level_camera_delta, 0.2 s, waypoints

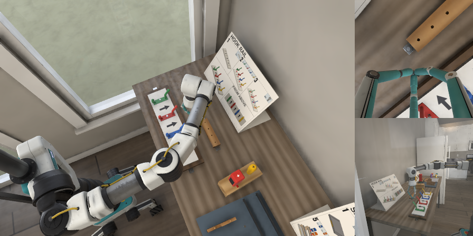R -18 1129 544, 0 100 0, -77 0 -64, 4, tips 0 -9 199, 7 4 199, -7 4 199. Base. Camera 1176, -8 90 42, 100 9 0

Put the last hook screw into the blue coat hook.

R492457492500500500496t500503499i496497498m505497498 B499500500
